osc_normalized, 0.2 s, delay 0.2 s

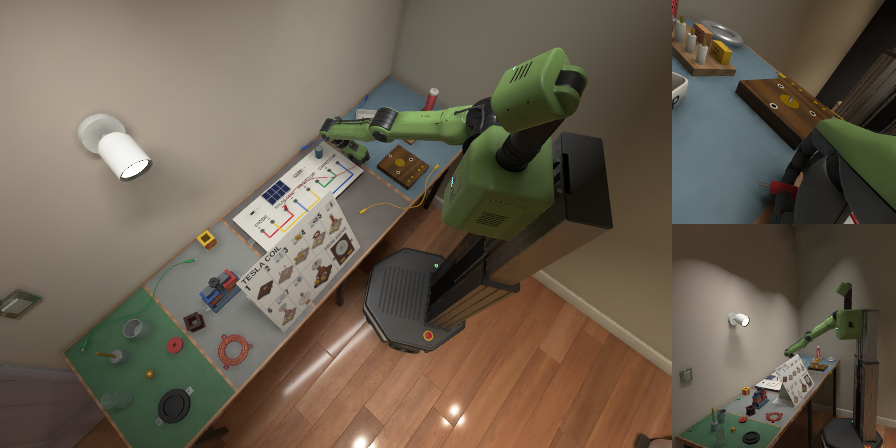R 420 -375 11, -9 -8 -99, -99 12 8, 0, tips 18 36 106, 19 55 107, 7 44 65, -10 42 57. Base. Camera 319 525 1238, 9 -43 -90, -97 -23 1

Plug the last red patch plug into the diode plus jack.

[0.071, -0.052, 0.100, 0.058, -0.031, 0.089, 1.00, 0.000, 0.000, 0.000, 0.000, 0.000, 0.000, 0.000, 0.000, 0.000, 0.000, 0.000, 0.000, 0.000, 0.000, 0.000]
